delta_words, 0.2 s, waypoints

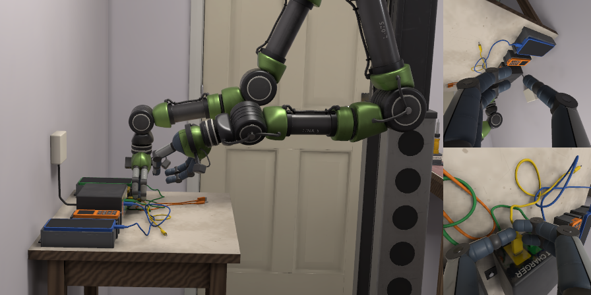R -217 493 1879, 3 83 -56, 6 -56 -83, 1, tips 0 -10 128, 12 3 130, -12 13 130. L -121 335 1542, -58 70 42, -80 -37 -48, 17, tips 0 17 146, 12 -16 147, -12 -17 147. Base. Camera 1347, 1 17 98, 100 -3 0

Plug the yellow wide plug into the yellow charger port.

R left 6 up 1 tipaway 0 close 1t500503498i500499498m500496498 L right 0 close 1t500500500i500500500m500500500 B500500500
